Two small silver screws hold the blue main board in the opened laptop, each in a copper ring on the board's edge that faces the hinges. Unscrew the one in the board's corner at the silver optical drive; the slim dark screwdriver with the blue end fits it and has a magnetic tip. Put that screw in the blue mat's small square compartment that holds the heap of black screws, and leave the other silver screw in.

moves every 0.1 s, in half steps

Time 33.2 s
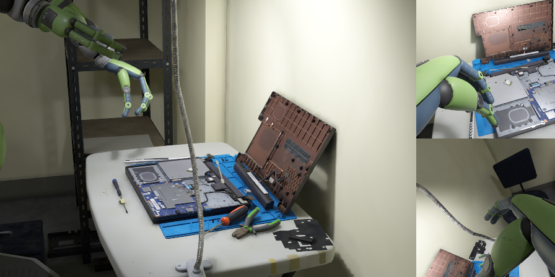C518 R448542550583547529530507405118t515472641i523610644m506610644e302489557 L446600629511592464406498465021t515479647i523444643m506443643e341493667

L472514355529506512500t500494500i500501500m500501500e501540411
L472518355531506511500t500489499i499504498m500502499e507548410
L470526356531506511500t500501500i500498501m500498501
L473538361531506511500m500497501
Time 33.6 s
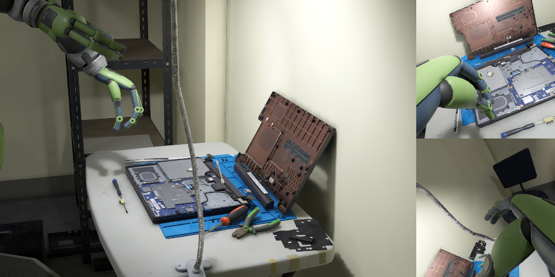C518 R448542550583547529530507405118t515472641i523610644m506610644e302489556 L442603607504598479406497467010t515470647i522446642m506444643e342501652

L473550365529506512500t500507500
L477558381526506511500
L480558405523504509500
L485546436516504505500
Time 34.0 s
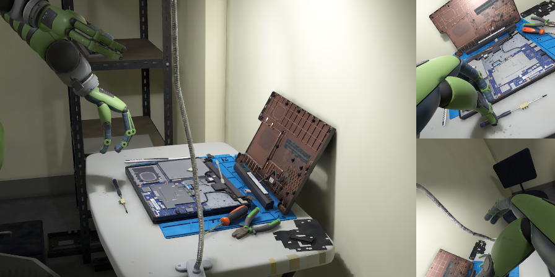C518 R448542550583547529530507405118t515472641i523610644m506610644e302489556 L437613586497600496405496470021t515477647i523442644m506441644e346513638

L491526466
hold
hold
hold
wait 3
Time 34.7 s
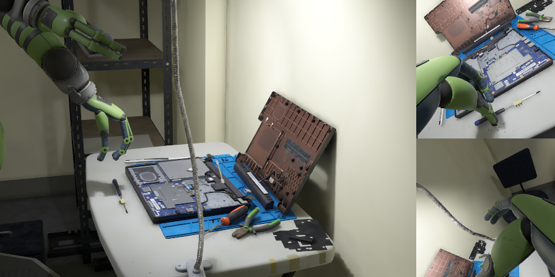C518 R448542550583547529530507405118t515472641i523610644m506610644e302489556 L437616583496600499405496471021t515477647i523442644m506441644e347518634

R497496504 L497496504
hold
hold
hold
L499502503
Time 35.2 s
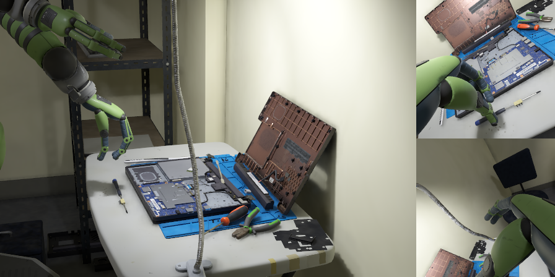C518 R448542550583547529530507405118t515472641i523610644m506610644e302489557 L436615584496600499405496470021t515477647i523442644m506441644e347517634

L505518509
L512542519
L518572527
L521596532
